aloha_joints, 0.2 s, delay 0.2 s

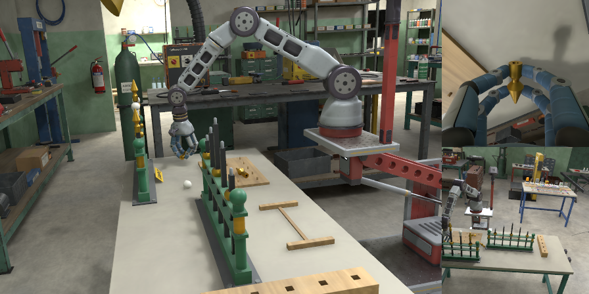R joints 17 51 88 -10 43 26, 871 -209 49, -6 -10 -99, 82 -58 1, 12, tips 19 -14 146, 18 15 146, -18 16 146, -18 -16 146. Torso joints 406. Base. Camera 1035 1384 505, -19 -95 -26, -98 21 -5
[0.294, 0.897, 1.540, -0.176, 0.743, 0.452, 0.10, 0.019, -0.014, 0.146, 0.018, 0.015, 0.146, -0.018, 0.016, 0.146, -0.018, -0.016, 0.146, 0.406, 0.000, 0.000, 0.000]

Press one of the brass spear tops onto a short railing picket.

[0.118, 0.700, 1.653, -0.421, 0.836, 0.557, 0.00, 0.019, 0.005, 0.137, 0.018, -0.012, 0.131, -0.018, -0.012, 0.132, -0.018, 0.012, 0.132, 0.406, 0.000, 0.000, 0.000]
